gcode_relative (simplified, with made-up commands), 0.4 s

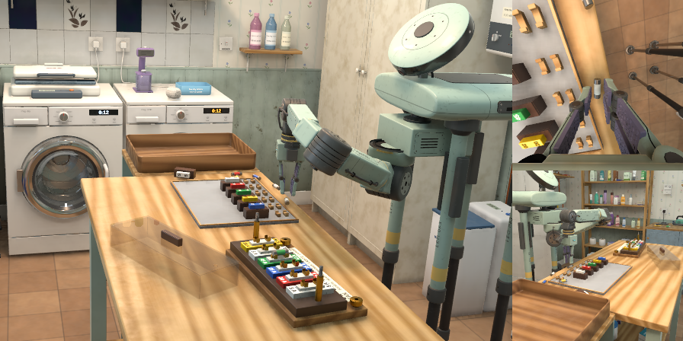R 467 -178 47, 0 0 -100, -97 24 0, 19. Base. Camera 1213 1740 708, -30 -91 -28, -95 30 6

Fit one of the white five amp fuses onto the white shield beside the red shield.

G91 G1 X0.9 Y0.7 Z-21.4 A0.1 B0.0 C-0.8 S18.8
